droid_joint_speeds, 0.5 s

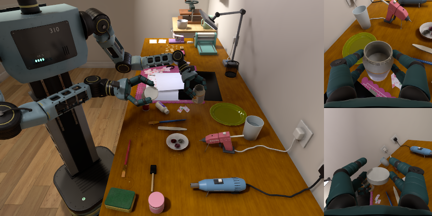R joints 57 6 -96 103 149 59 43, 450 210 290, 77 64 -5, 44 -58 -68, 47, tips 19 -32 131, 19 31 131, -19 33 131, -19 -33 131. L joints -10 23 47 91 64 -67 21, 438 558 124, 79 -10 -61, -26 -95 -19, 54, tips 19 35 130, 19 -35 131, -19 -37 131, -19 36 131. Torso joints 745. Camera 949 -197 711, -57 54 -61, 69 72 -1

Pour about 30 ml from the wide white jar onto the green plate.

[0.15, -0.10, -0.19, -0.06, -0.07, 0.24, -0.44, 0.58, 0.000, 0.000, 0.000, 0.000, 0.000, 0.000, 0.000, -0.002, -0.002, 0.000, 0.000, 0.000, 0.72, 0.39, -0.61, -0.79, -0.65, 0.33, 0.14, 0.66, 0.001, -0.014, -0.004, 0.000, 0.012, -0.006, 0.000, 0.010, -0.004, 0.000, -0.010, -0.004, -0.001]
